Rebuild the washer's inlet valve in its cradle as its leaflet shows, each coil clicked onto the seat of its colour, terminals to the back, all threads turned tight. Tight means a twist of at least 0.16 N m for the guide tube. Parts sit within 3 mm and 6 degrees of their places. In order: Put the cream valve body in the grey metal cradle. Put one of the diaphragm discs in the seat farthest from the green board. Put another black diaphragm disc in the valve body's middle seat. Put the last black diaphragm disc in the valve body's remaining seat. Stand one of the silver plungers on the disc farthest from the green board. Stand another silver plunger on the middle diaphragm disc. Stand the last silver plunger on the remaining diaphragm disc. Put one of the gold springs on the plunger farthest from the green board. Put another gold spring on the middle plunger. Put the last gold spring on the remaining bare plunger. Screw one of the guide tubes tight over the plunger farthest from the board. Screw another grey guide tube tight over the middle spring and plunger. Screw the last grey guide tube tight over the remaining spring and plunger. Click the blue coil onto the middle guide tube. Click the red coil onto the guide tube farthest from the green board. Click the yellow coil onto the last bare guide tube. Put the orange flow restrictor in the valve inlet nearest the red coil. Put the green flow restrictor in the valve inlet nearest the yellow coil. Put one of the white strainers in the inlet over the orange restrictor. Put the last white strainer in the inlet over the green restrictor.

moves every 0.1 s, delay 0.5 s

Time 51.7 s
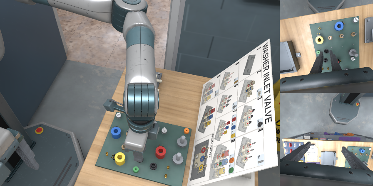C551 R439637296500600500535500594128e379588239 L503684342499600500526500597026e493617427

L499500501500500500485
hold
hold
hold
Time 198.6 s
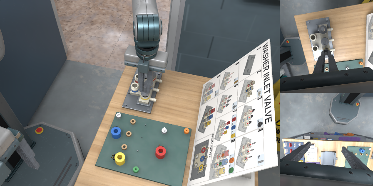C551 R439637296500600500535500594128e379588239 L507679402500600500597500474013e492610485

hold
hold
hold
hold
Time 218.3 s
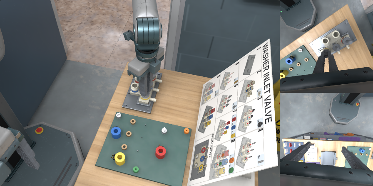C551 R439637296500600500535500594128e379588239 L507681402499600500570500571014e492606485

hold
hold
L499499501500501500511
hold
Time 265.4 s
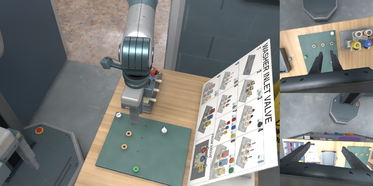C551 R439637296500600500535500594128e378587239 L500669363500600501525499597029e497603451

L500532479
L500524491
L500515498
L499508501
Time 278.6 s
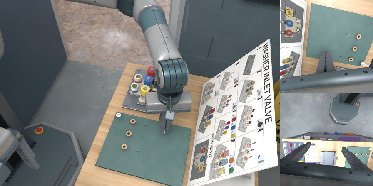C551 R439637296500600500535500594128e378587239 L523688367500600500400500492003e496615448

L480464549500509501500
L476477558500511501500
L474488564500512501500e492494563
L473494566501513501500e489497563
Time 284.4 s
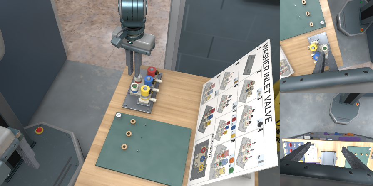C551 R439637296500600500535500594128e379588239 L496670411500600500410500544018e488607495

L492528483
L496520493
L498513498
hold
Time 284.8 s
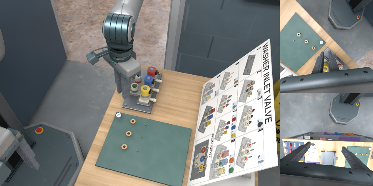C551 R439637296500600500535500594128e379588239 L488673390500600501441499581018e495608474

hold
hold
hold
L499502502500495499500
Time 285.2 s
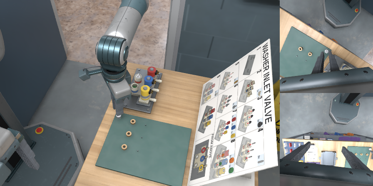C551 R439637296500600500535500594128e379588239 L484683381500600500457500590018e496614466

L500505503500491499500
L500509503500491499500
L500510503
L499508502
L499504501500500500482
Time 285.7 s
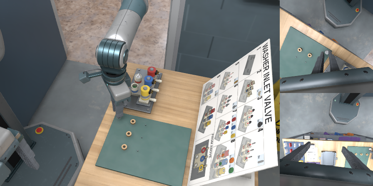C551 R439637296500600500535500594128e379588239 L484684381500600500457500590018e496615466

hold
hold
hold
hold
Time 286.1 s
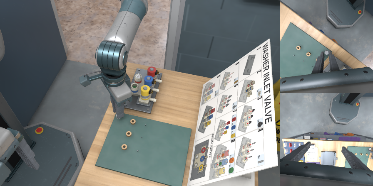C551 R439637296500600500535500594128e379588239 L484687382501600500450500586018e495617466

L500498501
L500496501
L500491501
L499485501
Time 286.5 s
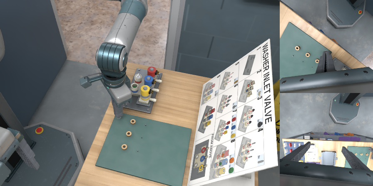C551 R439637296500600500535500594128e379588239 L484688382501600500450500586003e495617466

L499473502
L501462505500498500500
L506453515500488500500
L511452527500476500500e498471525
L518461541500462500500e494477541
L523474552500454501500e490482549
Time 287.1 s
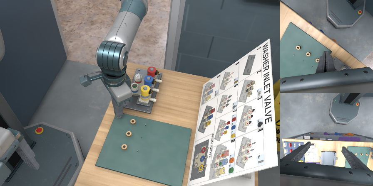C551 R439637296500600500535500594128e379588239 L484686382501600500450500586003e495616466

L527488558500452501500
L526500558500457501500
L521514545501469500500
L513526530501482500500
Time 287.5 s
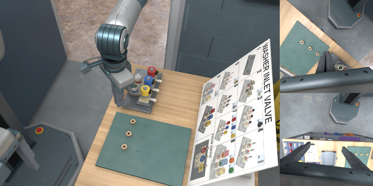C551 R439637296500600500535500594128e379588239 L486673385501600500441501580003e496609470

L505529515
L502523505
L500514501
L499508501500500499500
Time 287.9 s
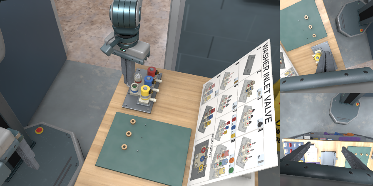C551 R439637296500600500535500594128e379589239 L494667403500600500409500540003e491604488

hold
hold
hold
hold
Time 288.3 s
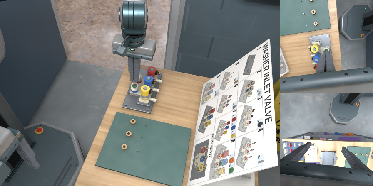C551 R439637296500600500535500594128e379589239 L498675410500600501403499525003e489609494

L500500500
L500502499
L499504499
L499505500
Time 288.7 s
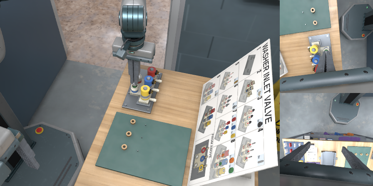C551 R439637296500600500535500594128e379589239 L498677410500600501403500525003e489610495

L499505500
L499505500
L499506500
L499506501
L499506501
L499505501
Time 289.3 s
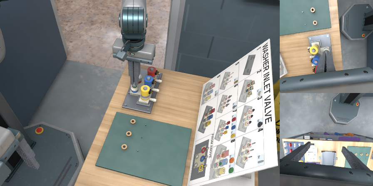C551 R439637296500600500535500594128e379589239 L498678410500600501403500525003e489611494

L499504501
L499499501
hold
hold
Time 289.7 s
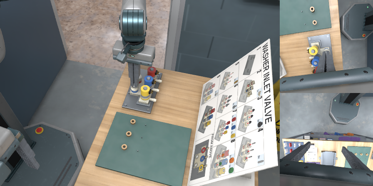C551 R439637296500600500535500594128e379589239 L498681410500600501403500525003e489612494

hold
hold
hold
L499499500500500500511
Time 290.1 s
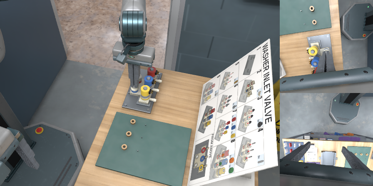C551 R439637296500600500535500594128e379589239 L498681410501600500403500525003e488612494

hold
hold
hold
hold
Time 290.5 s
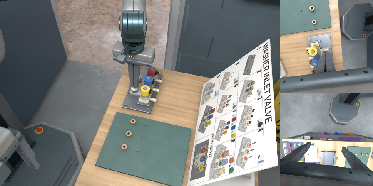C551 R439637296500600500535500594128e379589239 L498681410500600501403500525003e488612494

L499498501
L499496501
L499490501
L499482500
L499468500
L498455500500500500521
L491443503
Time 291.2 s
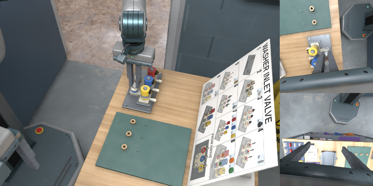C551 R439637296500600500535500594128e379589239 L498681410500600501403500525014e489612494

L482438505500500500528
L471443508
L465451510500500500510e496471506
L467464510e497479504
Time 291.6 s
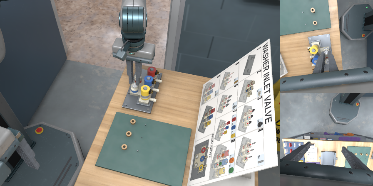C551 R439637296500600500535500594128e379589239 L498676410500600501403500525014e489610494

L473475508e497483504
L483486505e499492501
L491494503
hold
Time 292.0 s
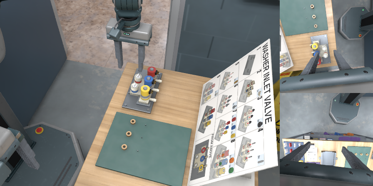C551 R439637296500600500535500594128e379589239 L493658411501600500403501525059e488601495

hold
hold
hold
hold
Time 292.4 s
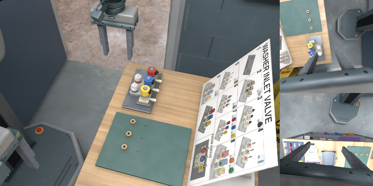C551 R439637296500600500535500594128e379589239 L484648414501600500403501525070e487594497

hold
hold
hold
hold
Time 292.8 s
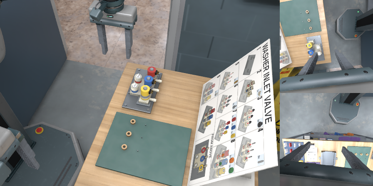C551 R439637296500600500535500594128e379589239 L484647414500600500403500525070e487594497

hold
hold
hold
hold
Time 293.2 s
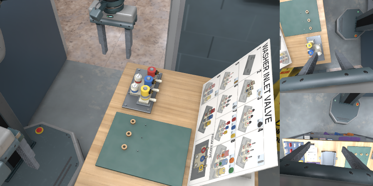C551 R439637296500600500535500594128e379589239 L483647414500600500403500525070e487594497

done
